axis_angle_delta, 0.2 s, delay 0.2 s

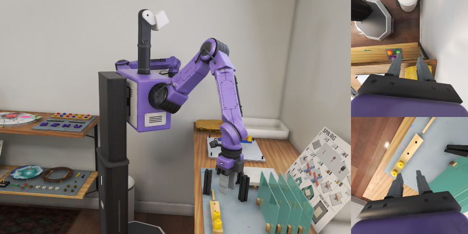R 114 -644 138, 1 1 -100, 95 31 1, 36. L 389 346 230, 0 0 -100, 71 70 0, 40. Base. Camera -494 -1383 666, 45 85 -29, 89 -45 5

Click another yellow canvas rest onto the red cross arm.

right position: -5.8 -4.1 -5.6; rotation: -0.08 0.05 -1.00 10.4
left position: 0.0 0.0 0.0; rotation: 0.96 -0.27 0.05 0.1
base: 0.0 0.0 0.0
